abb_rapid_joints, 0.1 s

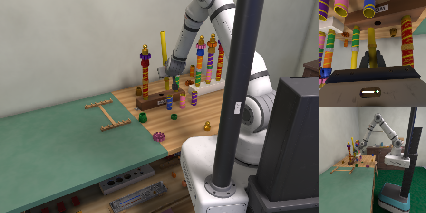R joints -22 37 118 31 -31 -23, 672 183 957, 81 4 -58, -13 99 -11, 21. Torso joints 531. Base. Camera -639 410 1547, 85 -13 -50, -14 -99 1
MoveAbsJ [-21.9,36.6,117.6,30.7,-31.0,-23.4], vmax, fine, tool0;
g_MoveTo 20.7;
Set_torso [531.3];
Set_base [0.0,0.0,0.0];

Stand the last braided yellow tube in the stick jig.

MoveAbsJ [-21.6,40.5,113.5,34.3,-31.8,-18.6], vmax, fine, tool0;
g_MoveTo 15.1;
